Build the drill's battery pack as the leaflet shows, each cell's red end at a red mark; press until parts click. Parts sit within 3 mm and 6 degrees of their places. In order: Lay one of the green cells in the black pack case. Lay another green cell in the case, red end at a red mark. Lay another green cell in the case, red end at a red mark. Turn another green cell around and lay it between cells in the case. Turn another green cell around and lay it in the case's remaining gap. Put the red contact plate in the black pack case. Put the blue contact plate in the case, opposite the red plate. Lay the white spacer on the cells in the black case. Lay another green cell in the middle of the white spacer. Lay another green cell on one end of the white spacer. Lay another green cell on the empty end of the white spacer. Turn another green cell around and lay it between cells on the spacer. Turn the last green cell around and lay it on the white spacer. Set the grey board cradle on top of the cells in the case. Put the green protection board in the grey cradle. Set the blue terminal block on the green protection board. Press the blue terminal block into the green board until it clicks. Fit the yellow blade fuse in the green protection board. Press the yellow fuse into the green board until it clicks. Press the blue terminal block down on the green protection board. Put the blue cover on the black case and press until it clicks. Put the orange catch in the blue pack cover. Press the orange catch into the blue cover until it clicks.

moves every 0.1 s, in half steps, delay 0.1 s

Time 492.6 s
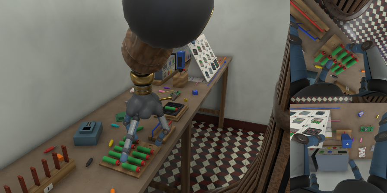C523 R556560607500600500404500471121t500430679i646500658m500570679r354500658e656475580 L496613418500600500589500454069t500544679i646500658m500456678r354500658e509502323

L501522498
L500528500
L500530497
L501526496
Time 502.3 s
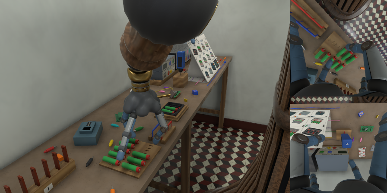C523 R556560607500600500404500471121t500430679i646500658m500570679r354500658e656475580 L493610415500600500588500453070t500545679i646500658m500455679r354500657e509501321

L492514475
L496510489
L498504496
hold
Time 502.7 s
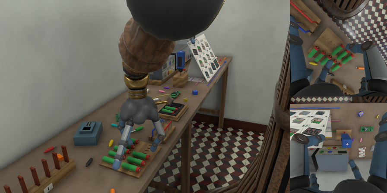C523 R556560607500600500404500471121t500430679i646500658m500570679r354500658e656475580 L491613411500600500588500453070t500545679i646500658m500455679r354500657e510499318

hold
hold
hold
L501500498
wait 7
L500510500
L502522501
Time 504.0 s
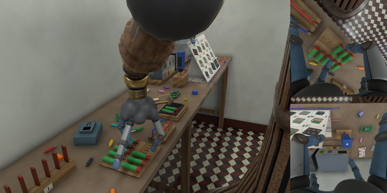C523 R556560607500600500404500471121t500430679i646500658m500570679r354500658e656475580 L491613411500600500588500453070t500545679i646500658m500455679r354500657e510499318

L503530500
L503530497
L504526495
L507518495
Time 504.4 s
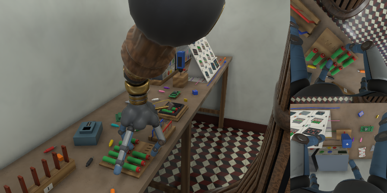C523 R556560607500600500404500471121t500430679i646500658m500570679r354500658e656475580 L492619411500600500588500453070t500545679i646500658m500455679r354500657e511501320

L507512495
L505506497
hold
hold
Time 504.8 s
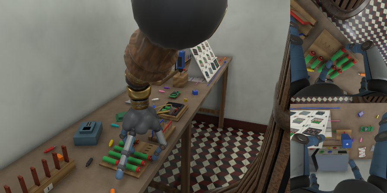C523 R556560607500600500404500471121t500430679i646500658m500570679r354500658e656475580 L493622411500600500588500453069t500545679i646500658m500456679r354500657e512502321

Lt500498500m500502500
Lt500496500m500505500
L501500498t500496500
Lt500496500m500505500
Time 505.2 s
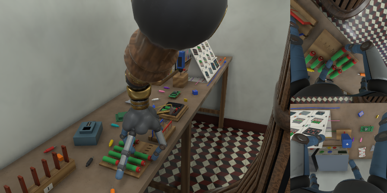C523 R556560607500600500404500471121t500430679i646500658m500570679r354500658e656475581 L493622411500600500588500453064t500542679i646500658m500458679r354500657e512502321

Lt500499500m500501500
Lt500498499m500504498r501500501
L500500497t500495498i497500503m500509497r507500506
Lt500492497i492500507m500513495
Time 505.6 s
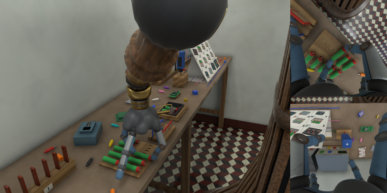C523 R556560607500600500404500471121t500430679i646500658m500570679r354500658e656475580 L493622411500600500588500453062t500541679i646500658m500460679r354500658e512502321

Li491500508m500511496r508500506
Lt500492497i491500507m500511496r508500506
Li491500506r508500506
Li493500505r508500505
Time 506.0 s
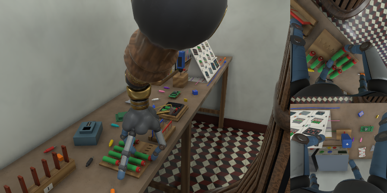C523 R556560607500600500404500471121t500430679i646500658m500570679r354500658e656475580 L493622411500600500588500453060t500540678i636500666m500461678r364500665e512502321

Li492500505r508500505
L501498498i492500505r508500505
L501486498r508500505
L503470503i495500503r509500505
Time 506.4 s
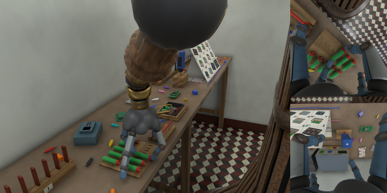C523 R556560607500600500404500471121t500430679i646500658m500570679r354500658e656475580 L493622411500600500588500453060t500540678i626500673m500461678r373500672e512502321

L511454522
L520444545i497500501r506500503
L529454571
L537472587
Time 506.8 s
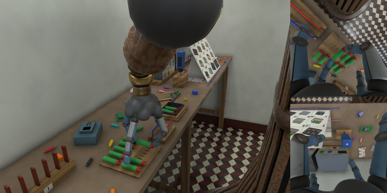C523 R556560607500600500404500471121t500430679i646500658m500570679r354500658e656475580 L496612418500600500588501453060t500540678i621500675m500461678r382500676e510502321

L540484596i496500501r502500501
L542488597
L540492596i495500502
L539494594
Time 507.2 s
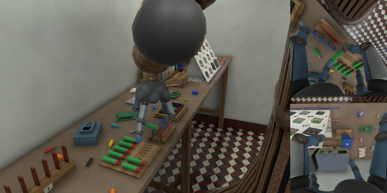C523 R556560607500600500404500471121t500430679i646500658m500570679r354500658e656475581 L504608439500600500588500453060t500540678i617500676m500461678r384500677e510511336

L540496596
L540498596e534546591
L540498596e543544593
L540498596e547540594
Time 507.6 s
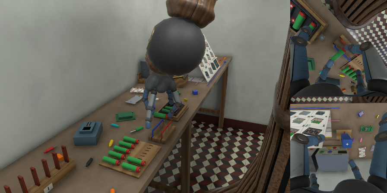C523 R556560607500600500404500471121t500430679i646500658m500570679r354500658e656475580 L513608461500600500588500453060t500540678i615500677m500461678r384500677e515522356

L539500597e556536596
L537500593
L531502570
L522502549
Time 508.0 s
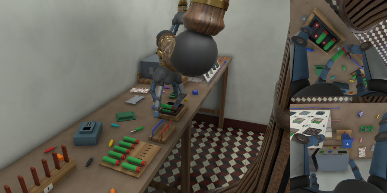C523 R556560607500600500404500471121t500430679i646500658m500570679r354500658e656475581 L521608482501600499588499453060t500540678i615500677m500461678r384500677e527530377

L515500541
L515498541e559512548
L515502536e552508543
L514504527e514500530
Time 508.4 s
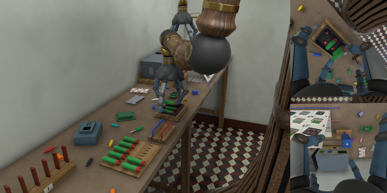C523 R556560607500600500404500471121t500430679i646500658m500570679r354500658e656475581 L525608492501600499588499453060t500540678i615500677m500461678r384500677e539533388

L510502526e474494522
L508502525e452490523
L508502525e450486523
L509500523e451484527
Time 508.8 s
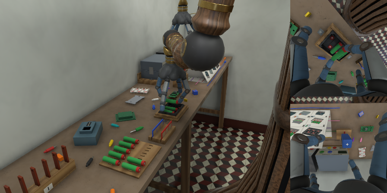C523 R556560607500600500404500471121t500430679i646500658m500570679r354500658e656475581 L528610498500600499588500453060t500540678i615500677m500461678r384500677e536532394

L512500526e455484530
L516508534e460484542
L517512542e468482551
L514512533e478484542
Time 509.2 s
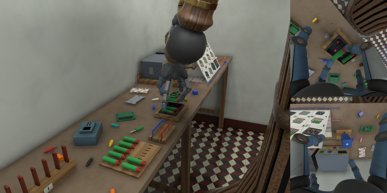C523 R556560607500600500404500471121t500430679i646500658m500570679r354500658e656475580 L530611505499600499588500453060t500540678i615500677m500461678r384500677e527529401

L509510518
L503506505
hold
hold
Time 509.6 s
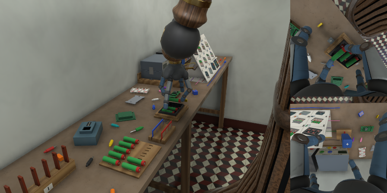C523 R556560607500600500404500471121t500430679i646500658m500570679r354500658e656475580 L532614510500600500588500453060t500540678i615500677m500461678r384500677e524526407

hold
hold
hold
hold
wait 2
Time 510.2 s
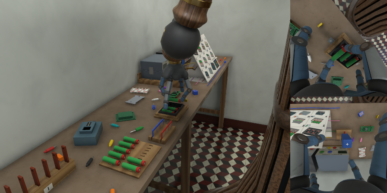C523 R556560607500600500404500471121t500430679i646500658m500570679r354500658e656475580 L532613510500600500588500453060t500540678i615500677m500461678r384500677e524526406

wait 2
L501504496
L499512494500498500500
L499516494
L500516497501498498500
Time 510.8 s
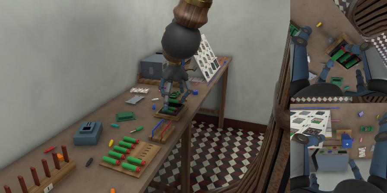C523 R556560607500600500404500471121t500430679i646500658m500570679r354500658e656475580 L532615509500600500589500454060t500540678i615500677m500461678r384500677e525527406

L500512497
L500508497500500500500t500494498m500508498
Lt500498499m500503499
Lt500501500m500499500
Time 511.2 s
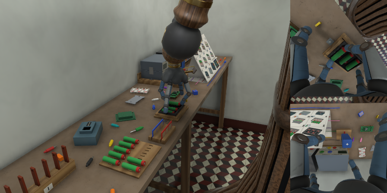C523 R556560607500600500404500471121t500430679i646500658m500570679r354500658e656475580 L532618509500600500589500454060t500540678i615500677m500461678r384500677e525527407

Lt500501500m500499500
Lt500502500m500498500
Lt500502500m500497500
hold
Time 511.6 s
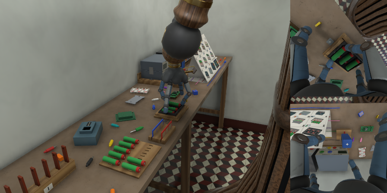C523 R556560607500600500404500471121t500430679i646500658m500570679r354500658e656475580 L532618509500600500589500454063t500542679i615500677m500460678r384500677e525527407

hold
Li507500497m500498500r493500497
L503498497i516500491r483500490
Lt500501500i517500491r478500486
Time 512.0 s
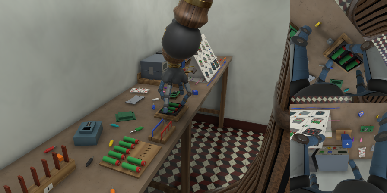C523 R556560607500600500404500471121t500430679i646500658m500570679r354500658e656475580 L532618509500600500589500454067t500544679i618500676m500457678r380500676e525527407

Li516500490m500499500r480500486
Li514500491r486500490
Li513500490r492500493
L504494495r496500496
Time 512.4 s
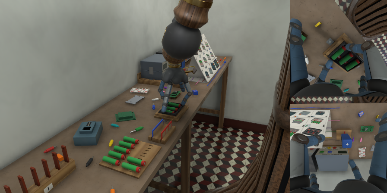C523 R556560607500600500404500471121t500430679i646500658m500570679r354500658e656475580 L532618509500600500589500454069t500545679i639500663m500456678r357500660e525527407

L505488494i504500496
L507488495i505500496r495500496
L507490495r495500496
L508498494i504500496
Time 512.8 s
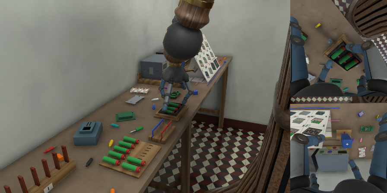C523 R556560607500600500404500471121t500430679i646500658m500570679r354500658e656475580 L533616509500600500589500454070t500545679i644500660m500456679r358500661e526527406

L509506492i501500499r497500497
L509508492
L509508492
L509506492
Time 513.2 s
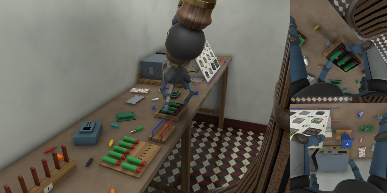C523 R556560607500600500404500471121t500430679i646500658m500570679r354500658e656475580 L535617508500600500589500454070t500545679i646500657m500455679r355500658e527528405

L508504494
L505502494m500502500
L505502494m500504500
hold
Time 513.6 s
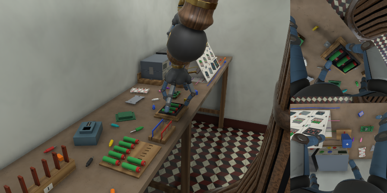C523 R556560607500600500404500471121t500430679i646500658m500570679r354500658e656475580 L536618507500600500589500454073t500545679i646500657m500452679r354500657e528528405

Lm499505499
Lm499506499
Lm499507498
L504498495m499508498
L502482491
L497466485m499509498
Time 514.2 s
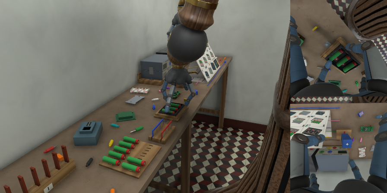C523 R556560607500600500404500471121t500430679i646500658m500570679r354500658e656475580 L536618507500600500589500454073t500545679i646500657m500452680r354500657e529528404

L490468468e524512471
L482476456m500499500e556520461
L480480449m500496501e587524461
L478482448e610520471
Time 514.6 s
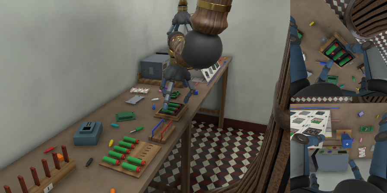C523 R556560607500600500404500471121t500430679i646500658m500570679r354500658e656475580 L533611501501600501589500454066t500545679i646500657m500459678r354500657e537532397

L478488451499500502500
L480494452e605502496
L481494451e583498496
L479494447
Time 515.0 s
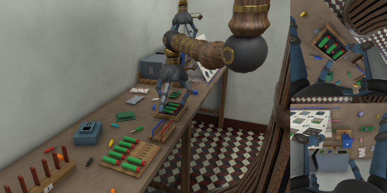C523 R556560607500600500404500471121t500430679i646500658m500570679r354500658e656475580 L529609492501600501589499454069t500545679i646500657m500456679r354500657e563534393

L468494429
L459494409e565490484
L459496399e541494466
L458498397e519498458
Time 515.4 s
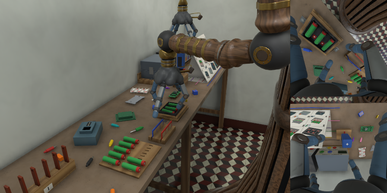C523 R556560607500600500404500471121t500430679i646500658m500570679r354500658e655475581 L521608475501600501589500454069t500545679i646500657m500456679r354500657e581533391

L455498401e511500462
L452498401e511498468
L454500402e513496475
L457502402e507496472
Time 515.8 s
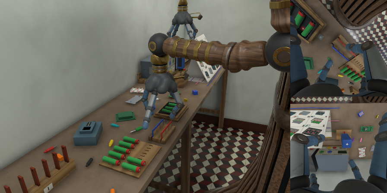C523 R556560607500600500404500471121t500430679i646500658m500570679r354500658e655475581 L511607453501600501589500454069t500545679i646500657m500456679r354500657e586532382

L455502401e505498475
L454502402
L455504401
L455504403
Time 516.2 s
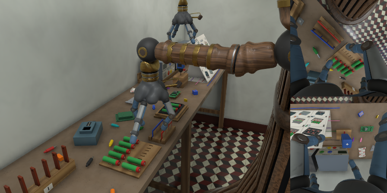C523 R556560607500600500404500471121t500430679i646500658m500570679r354500658e655475581 L501608432501600501589500454069t500545679i646500657m500456679r354500657e589531377

L457506407499502502500
L461508413
L468510426
L476512441
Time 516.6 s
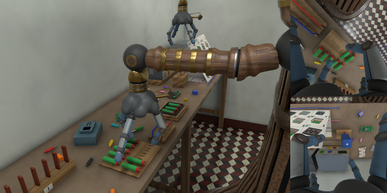C523 R556560607500600500404500471121t500430679i646500658m500570679r354500658e655475581 L493609415500600501588500453069t500545679i646500657m500456679r354500657e589531377

L482512456
L487512469
L493510481
L496508489
